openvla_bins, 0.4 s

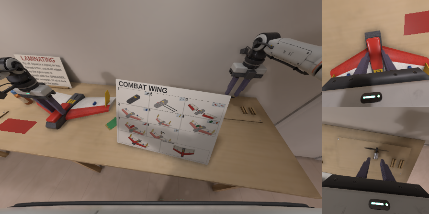R 398 -76 601, 0 66 75, 99 10 -9, 39. L -560 24 585, -1 66 75, -99 -9 7, 45. Base. Head 0 49. Camera 506, 0 -66 -75

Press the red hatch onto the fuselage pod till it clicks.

128 128 128 128 128 128 77 128 132 133 128 128 128 70 128 128 128 128 128
